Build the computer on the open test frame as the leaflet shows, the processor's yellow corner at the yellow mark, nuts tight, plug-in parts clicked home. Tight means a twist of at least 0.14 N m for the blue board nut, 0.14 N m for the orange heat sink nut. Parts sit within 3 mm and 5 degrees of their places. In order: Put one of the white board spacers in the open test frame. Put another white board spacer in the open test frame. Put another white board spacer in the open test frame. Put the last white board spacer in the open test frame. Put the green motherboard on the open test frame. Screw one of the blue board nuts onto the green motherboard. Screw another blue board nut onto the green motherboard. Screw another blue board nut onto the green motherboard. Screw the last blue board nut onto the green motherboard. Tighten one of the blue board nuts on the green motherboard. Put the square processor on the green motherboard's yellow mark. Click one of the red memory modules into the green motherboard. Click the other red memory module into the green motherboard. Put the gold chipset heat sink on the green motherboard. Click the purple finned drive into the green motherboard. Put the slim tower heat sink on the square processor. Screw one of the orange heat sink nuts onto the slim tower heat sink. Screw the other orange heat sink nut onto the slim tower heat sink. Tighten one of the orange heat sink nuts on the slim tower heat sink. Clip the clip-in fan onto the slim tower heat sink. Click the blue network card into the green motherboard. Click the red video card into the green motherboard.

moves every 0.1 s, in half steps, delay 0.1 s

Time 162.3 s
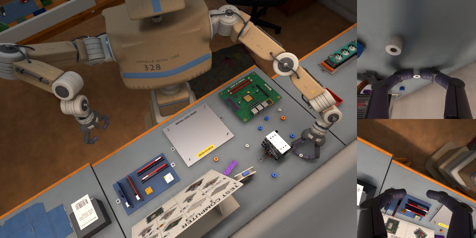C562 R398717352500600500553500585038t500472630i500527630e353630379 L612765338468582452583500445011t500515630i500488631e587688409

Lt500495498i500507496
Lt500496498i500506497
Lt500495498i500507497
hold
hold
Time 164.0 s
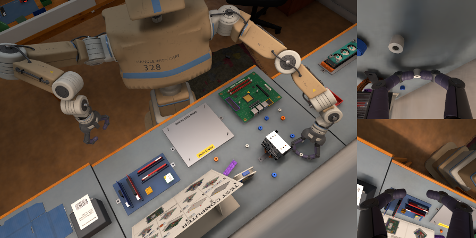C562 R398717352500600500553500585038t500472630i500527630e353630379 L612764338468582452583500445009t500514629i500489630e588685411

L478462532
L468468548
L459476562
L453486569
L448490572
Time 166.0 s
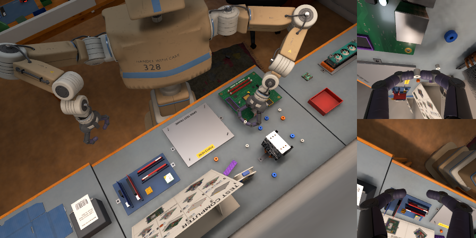C562 R398717352500600500553500585038t500472630i500527630e353630378 L551752376461582458573499432008t500514629i500489630e605671448

L416494501500514500500
L416494501500514500500
L416494501500512500500
L414494500500514500500
L414492500500514500500
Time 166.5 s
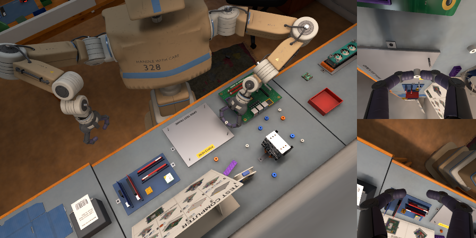C562 R398717352500600500553500585038t500472630i500527630e353630379 L529752376456582463564500424008t500514629i500489630e601671431

L418494501500512500500e459500421
L416494501498512501500e453496421
L416494501498514501500
L416494501500514500500
L418494501500512500500
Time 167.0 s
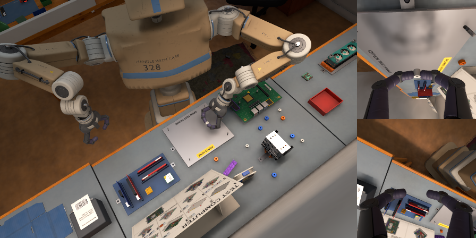C562 R398717352500600500553500585038t500472630i500527630e353630379 L506751376452582468555499416008t500514629i500489630e590671409

L416494501500512500500
L416492501500514500500
L418492501500514500500
L418494501500512502500e424498456
L419496502500512502500e425496462
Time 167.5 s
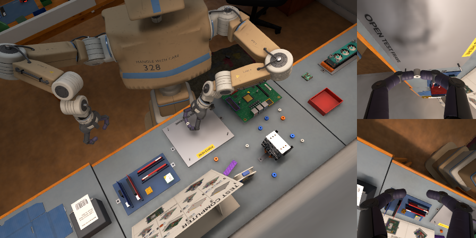C562 R398717352500600500553500585038t500472630i500527630e353630379 L484750376449582475544500410008t500514629i500489630e571671393

L419496502498514500500
L430504500498512500500
L442514501500512500500
L465518502500508502500
L483516502500506502500
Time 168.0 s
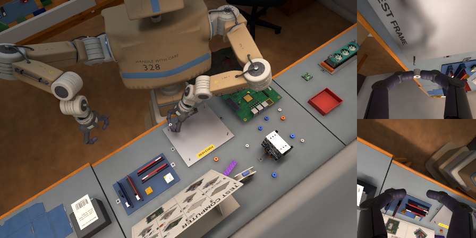C562 R397717352500600500553500585038t500472630i500527630e353630379 L464751375447582480534499406008t500514629i500489630e552672384

L495508503
hold
L501498502
hold
hold
hold
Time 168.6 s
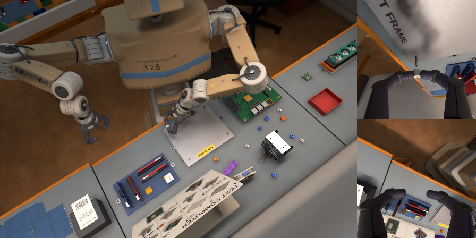C562 R398717352500600500553500585038t500472630i500527630e353630379 L461754375446582482531500405008t500514629i500489630e550674384

L504498501
L506498501
L506498501
hold
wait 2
Lt500495497i500506498
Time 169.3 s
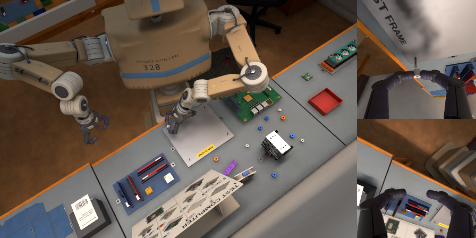C562 R398717352500600500553500585038t500472630i500527630e353630379 L462754375446582482531500405008t500514629i500489630e551675384

L501498502
hold
hold
L500498502t500496499i500508496
L498500501
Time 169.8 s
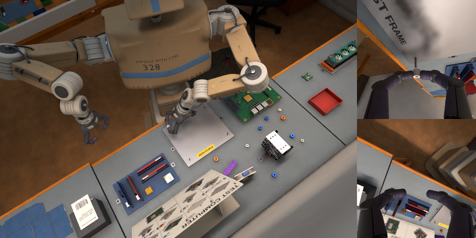C562 R398717352500600500553500585038t500472630i500527630e353630379 L462754375446582482531500405009t500513629i500488631e551675384

L497502503
L497504503
L497504503
L498504501
L500504502
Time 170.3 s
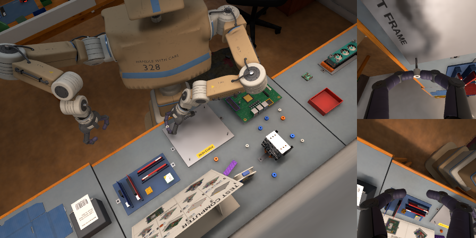C562 R398717352500600500553500585038t500472630i500527630e353630379 L461755375446582482531500405008t500514630i500489631e550676384

L500504502
L501506502
L501508502
L501508502
L501508502
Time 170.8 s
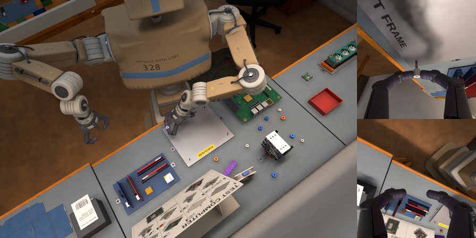C562 R398717352500600500553500585038t500472630i500527630e353630379 L461758375446582482531500405008t500514630i500489631e550677384

L501510502
L501510502
L501510502
L501508502
L501508502
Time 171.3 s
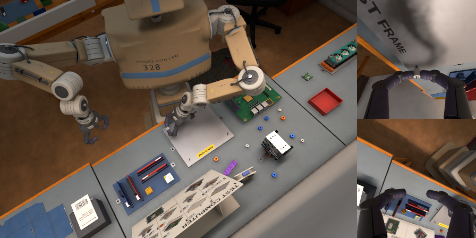C562 R398717352500600500553500585038t500472630i500527630e353630379 L461761375446582482531500405008t500514630i500489631e550680385

L501510502
L501508502
hold
hold
Lt500497498i500506497
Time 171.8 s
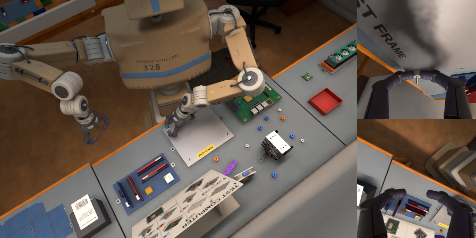C562 R398717352500600500553500585038t500472630i500527630e353630379 L461763375446582482531500405008t500514630i500489631e550682385

Lt500499499i500503499
Lt500501500i500499500
Lt500503500i500497500
Lt500505500i500495500
Lt500508501i500491500
Lt500504500i500493500
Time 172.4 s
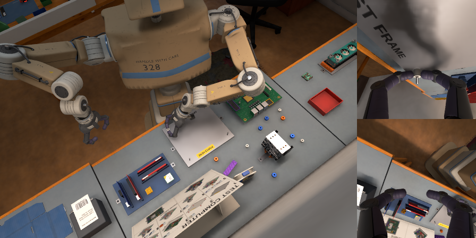C562 R398717352500600500553500585038t500472630i500527630e353630379 L461763375446582482531500405014t500517630i500486631e550682385

hold
hold
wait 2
L500494502
L501490502
L501478502
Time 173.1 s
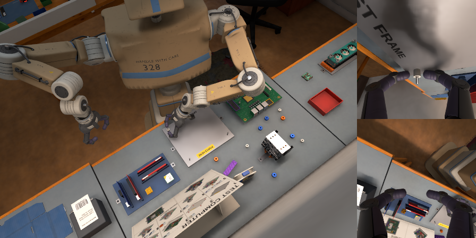C562 R398717352500600500553500585038t500472630i500527630e353630379 L461763375446582482531500405025t500521630i500479631e550682385

L504466501500498500500
L512454501500494498500
L527448498501488496500
L554446498504478493500
L579450496507468489500e533436510
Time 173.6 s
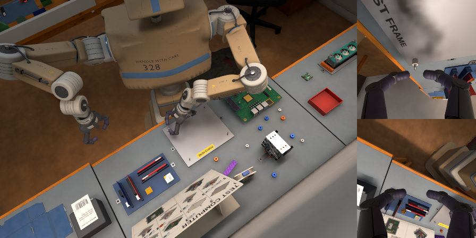C562 R397717352500600500553500585038t500472630i500527630e353630379 L464754375448583479536499407025t500521630i500479631e552674384

L597454496507460487500e536428514
L611460499507454487500e542432522
L614470504509454488500e543444526
L617478509511454486500e546450531
L618488515513454489500e547460536
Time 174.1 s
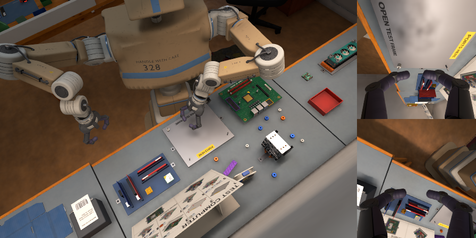C562 R398717352500600500553500585038t500472630i500527630e353630379 L490743374465589469566500425025t500521630i500479631e563658389

L621496520513452489500
L617504525514452491500
L617508527514452491500
L619510528516452491500
L619510528516454493500
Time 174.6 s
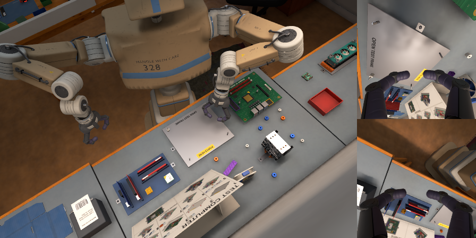C562 R398717352500600500553500585038t500472630i500527630e353631379 L521742379486594470592500460025t500521630i500479631e578651401

L619510528515454495500e565506573
L617510527515454495500e560506576
L619510528517452498500e555514581
L617510527516452500500e547516581
L617510525515454499500
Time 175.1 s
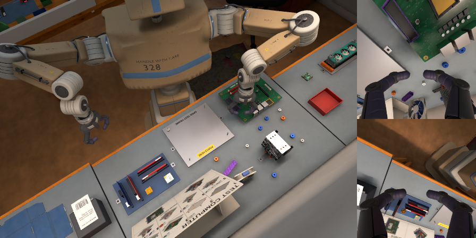C562 R398717352500600500553500585038t500472630i500527630e353630379 L553746386500598481600500501025t500521630i500479631e595654421

L619512528514454501500
L618514530516452504500
L614518529516454504500
L606526531512464503500
L595534532508472502500
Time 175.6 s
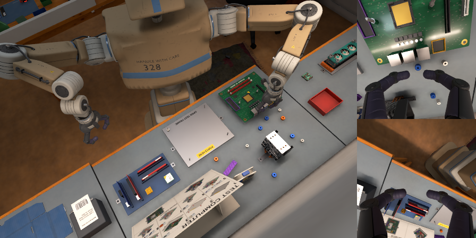C562 R398717352500600500553500585038t500472630i500527630e353631379 L584750393501600496590501543025t500521630i500479631e603660440

L565532528504484499500
L541524520502492499500
L518512510
hold
hold
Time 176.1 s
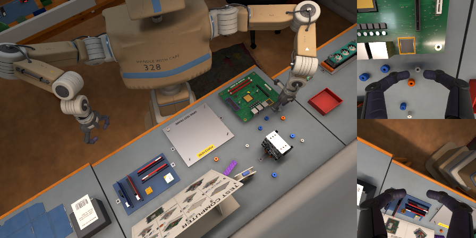C562 R398717352500600500553500585038t500472630i500527630e353631379 L600758399499600501583500555025t500521630i500479631e605665447

hold
hold
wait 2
L496496499
hold
hold
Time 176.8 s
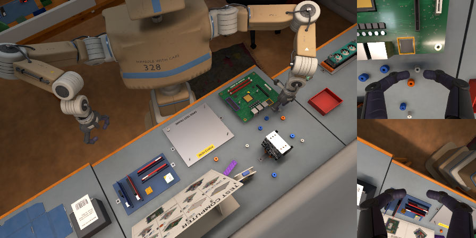C562 R398717352500600500553500585038t500472630i500527630e353630379 L600758399500600500583500555025t500521630i500479631e605665447

hold
L500506502
L500518500
L500528498
Re503500497 L500532500e500520492
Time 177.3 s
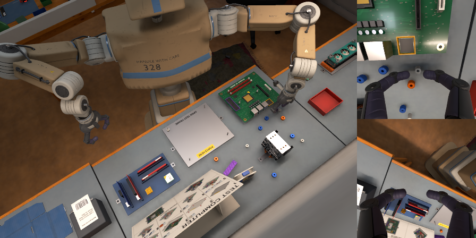C562 R398717352500600500553500585038t500472630i500527630e353630379 L600761399500600501583500555025t500521630i500479631e605666446

L500524502498500500500
L500514502
L500504500
hold
hold
